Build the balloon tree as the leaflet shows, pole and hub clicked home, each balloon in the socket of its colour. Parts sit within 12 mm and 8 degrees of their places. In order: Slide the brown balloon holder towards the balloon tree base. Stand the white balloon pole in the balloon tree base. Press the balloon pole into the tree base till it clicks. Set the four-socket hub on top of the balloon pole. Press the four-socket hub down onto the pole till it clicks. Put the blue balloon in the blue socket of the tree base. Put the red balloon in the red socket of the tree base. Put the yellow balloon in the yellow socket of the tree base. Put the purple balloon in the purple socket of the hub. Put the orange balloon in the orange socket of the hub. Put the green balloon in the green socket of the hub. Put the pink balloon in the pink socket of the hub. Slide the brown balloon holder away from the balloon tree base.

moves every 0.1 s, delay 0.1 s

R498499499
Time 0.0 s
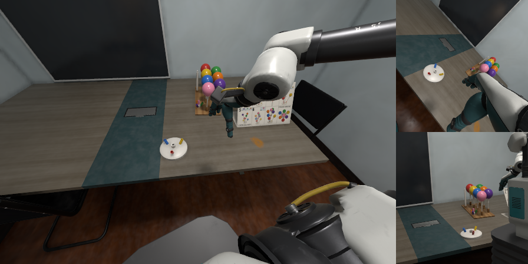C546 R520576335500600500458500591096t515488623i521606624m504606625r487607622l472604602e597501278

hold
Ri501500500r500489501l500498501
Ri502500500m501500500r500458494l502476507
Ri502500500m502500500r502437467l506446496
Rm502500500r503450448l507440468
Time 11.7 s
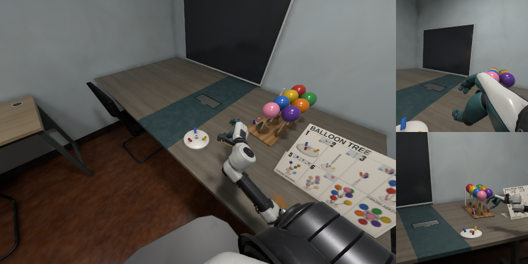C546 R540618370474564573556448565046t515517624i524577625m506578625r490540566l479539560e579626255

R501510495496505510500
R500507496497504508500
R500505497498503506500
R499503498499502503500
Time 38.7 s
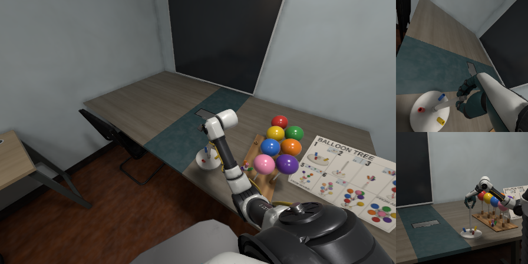C544 R517630379504600505468496595009t515536624i523558624m506561625r490543556l478542551e545627291

R497500500
R497500498
R498500497
R500501496
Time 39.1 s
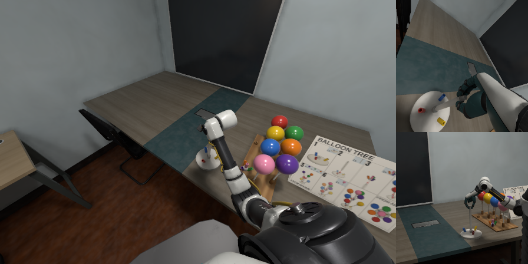C544 R516631379503600505468496595009t515536624i523558624m506561625r490543556l478542551e544627291

R501504498
R501507500
R500505500
hold
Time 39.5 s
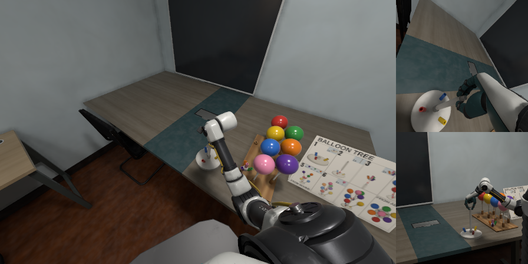C544 R517633378503600505468496595009t515536624i523558624m506561625r490543556l478542551e544628290

R499499499
hold
Rt501513496i499495498m500490495
Rt500504499i500498500m500496499
Rt500499500i500501500m500501500
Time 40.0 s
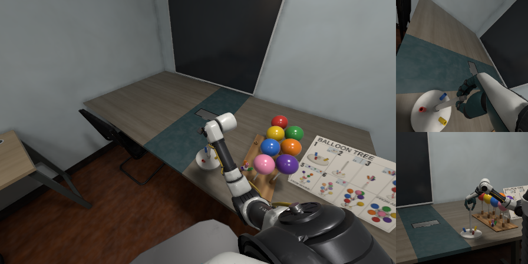C544 R517634379503600505468496595009t515536624i524558624m506561625r490543556l478542551e544628289

Rt500497500i500503500m500503500
Rt500496500i499504500m500504500
hold
Rt500497500m500501500r500499501l500499501
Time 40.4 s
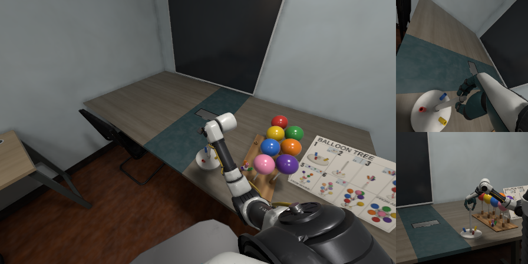C544 R517634379503600505468496595016t514532624i523562624m506565625r490543556l478542551e544628289

Rt500497500i500502500r500500503l500500503
R499497499t500493501i501507501m501505500r500499504l501499504
R499493499r500499503l502497504
R499488499t501495500r500498506l501498504
R498483500499500500500i500502500l501499504
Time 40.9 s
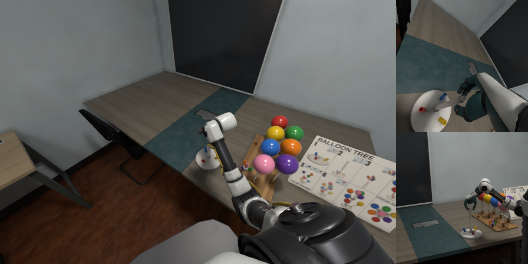C544 R517633379503600505468496595028t514526625i524568625m506569626r490542560l478540555e544628290

R498481503r500498503
R497485507497500501500r500500502
R497491510495500501500r500500501
R497494511496500502500r500500501
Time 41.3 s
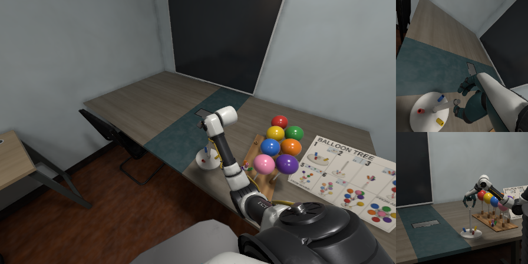C544 R516627380503600503468498595032t515524624i524570625m507570626r490540565l479539559e543625295

R497495511499500502500
R498497507
R499497504501500501500
hold
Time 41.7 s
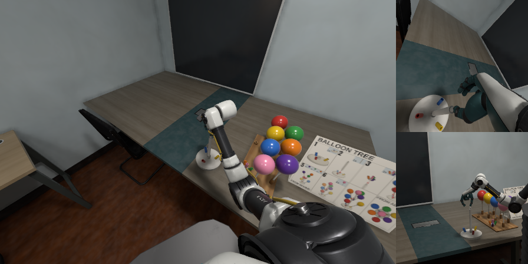C544 R515626384501600500468501595032t515524624i524570625m507570626r490540566l479539559e542622299

R499498500
hold
hold
hold
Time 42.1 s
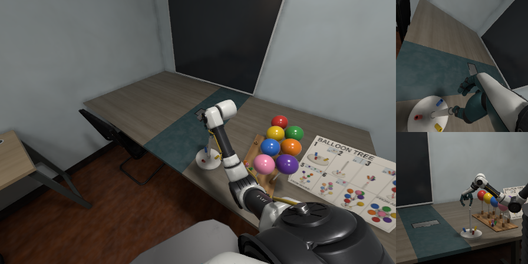C544 R515626385500600500468500595032t515524624i524570625m507570626r490540566l479539559e542622300

R500502498
R500505497
R500507497
R499508498
R499512499
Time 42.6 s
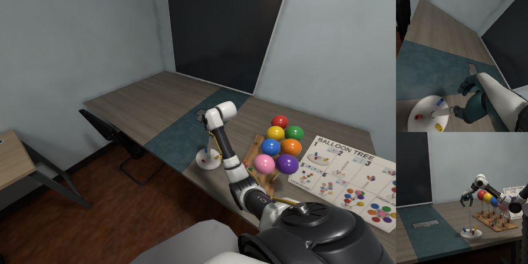C544 R515627385500600500468500595031t515524624i524570625m507570626r490540566l479539559e542623299

R499516499t499498501
R499519499
R499522499
Rt501497502
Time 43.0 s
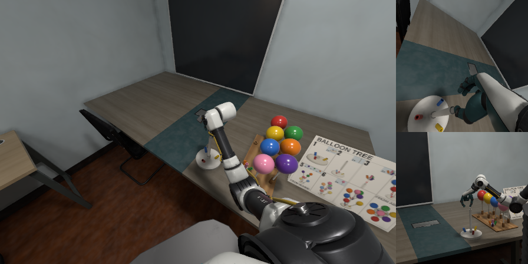C543 R515628386500600501468499595031t514525623i524570625m507570626r490540566l479539559e542623300

hold
hold
R499525500t502496502
R499528499
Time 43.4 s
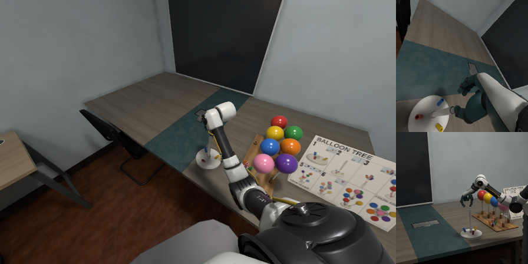C543 R515628387500600500468500595031t514525624i524570625m507570626r490540566l479539559e542623301

hold
Rt502496502
R499501503t502495502i500501500m500501499
Rt502494503m500501500
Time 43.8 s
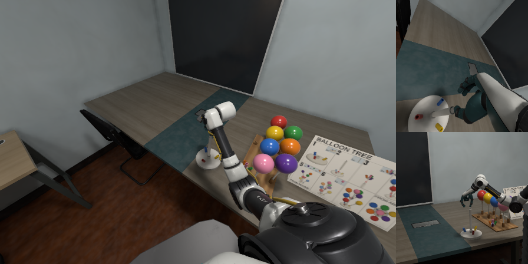C543 R515628387500600500468500595031t514524624i524570625m507570626r490540566l479539559e542622302

Rt502494502
Rt500501499
Rt499503499
R499505496t499504499i500499500m500499500
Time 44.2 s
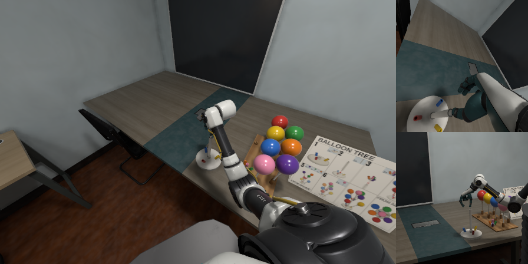C544 R515627386500600499468501595037t516519626i524571625m507571626r490540566l479539559e542622300

R499510496502500500500t499503499
R499515497t499503499
R500521499
R500528502
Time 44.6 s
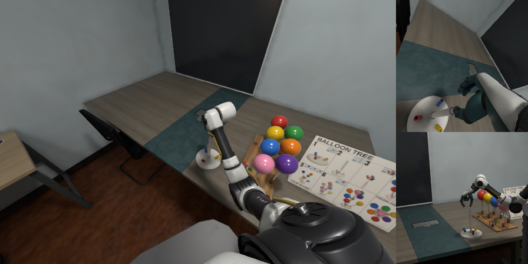C543 R515627386500600501468499595032t514523624i524570625m507571626r490540566l479539559e542623300

R499535504t501501501
R499539505t501501502
R499502505t501499503i500503500m500502500
hold
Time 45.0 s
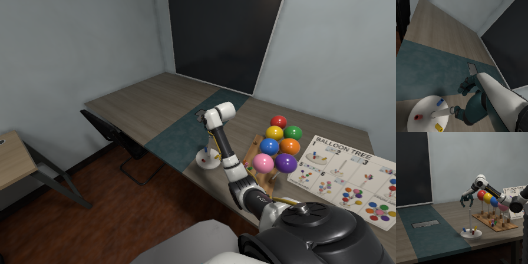C543 R515628388500600501468499595033t515522623i524570625m507571626r490540566l479539559e542622303

Ri500502500
hold
R499504496
R499503497502500500500t499506499i500498500m500498499
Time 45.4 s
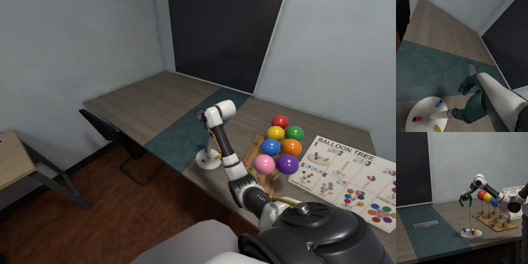C544 R515627387500600500468500595039t516519625i524573625m507572626r490540566l479539559e542622300

R500502497t499505499m500498500
R500500495i500498500
R502500489t499504499
R503502483
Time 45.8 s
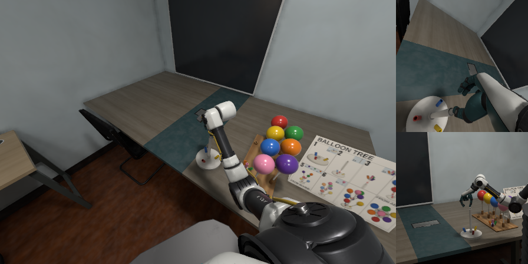C544 R515627386500600501468499595033t515523625i524571625m507571625r490540566l479539559e542623300

R504506482
R503510485t500496501
R502512491501500501500t500497501
R500515496
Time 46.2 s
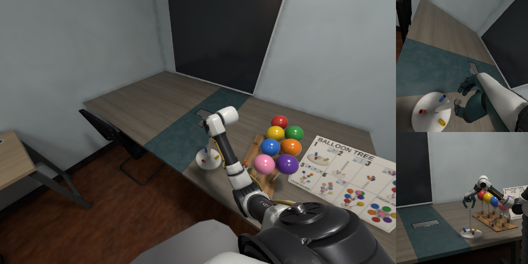C544 R517630380500600501468499595030t515526624i524570625m507571626r490540566l479539559e546626294

R499514499
R499511500
hold
R500501499
